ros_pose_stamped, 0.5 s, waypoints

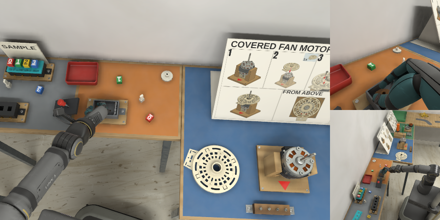R 520 111 67, 48 47 -74, 68 -73 -2, 6, tips 13 26 104, 13 52 105, 5 37 62. Base. Camera 227 -179 959, 36 7 -93, 29 -96 4
pose: {position: {x: 0.5199, y: 0.1108, z: 0.0671}, orientation: {x: -0.871, y: -0.337, z: -0.330, w: 0.140}}
gripper: {position: 0.0058}
thumb: {thumb_x: 0.0131, thumb_y: 0.0260, thumb_z: 0.1040}
index: {index_x: 0.0133, index_y: 0.0521, index_z: 0.1050}
middle: {middle_x: 0.0053, middle_y: 0.0367, middle_z: 0.0623}
base: {forward: 0.0000, left: 0.0000, turn_left: 0.000}

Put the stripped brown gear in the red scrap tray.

pose: {position: {x: 0.5217, y: 0.0970, z: 0.0629}, orientation: {x: -0.900, y: -0.220, z: -0.365, w: 0.090}}
gripper: {position: 0.0094}
thumb: {thumb_x: 0.0124, thumb_y: 0.0236, thumb_z: 0.1043}
index: {index_x: 0.0130, index_y: 0.0550, index_z: 0.1056}
middle: {middle_x: 0.0053, middle_y: 0.0368, middle_z: 0.0628}
base: {forward: 0.0000, left: 0.0001, turn_left: 0.000}
